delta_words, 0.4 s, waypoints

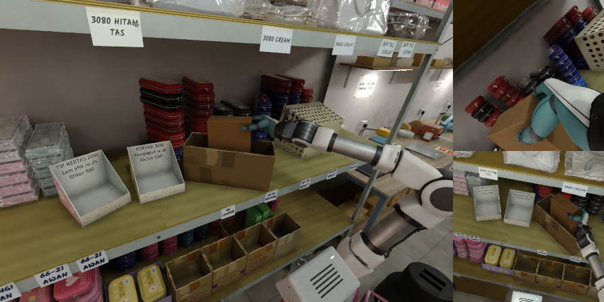R 95 309 811, -96 23 15, 16 1 99, 62, tips 14 9 125, 20 86 126, 3 86 124, -13 87 121. Camera 567, 3 47 88, 100 -7 0

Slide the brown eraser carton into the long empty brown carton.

R right 5 down 19 near 1 tipleft 2 close 15t505537492i501480498m501487499r500495500
